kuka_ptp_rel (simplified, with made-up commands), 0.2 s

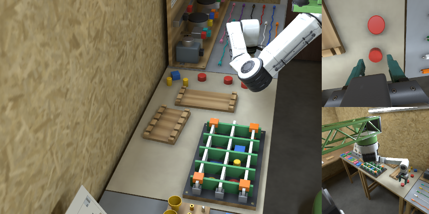R joints -47 53 104 118 -52 -97 -75, 614 -138 57, 0 0 -100, 1 -100 0, 57. Torso joints 553. Base. Camera 474 1520 1081, 25 -77 -59, -96 -28 -4

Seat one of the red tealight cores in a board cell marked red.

PTP_REL {A1 -0.32, A2 -0.50, A3 0.92, A4 -1.13, A5 0.90, A6 1.09, A7 0.74}
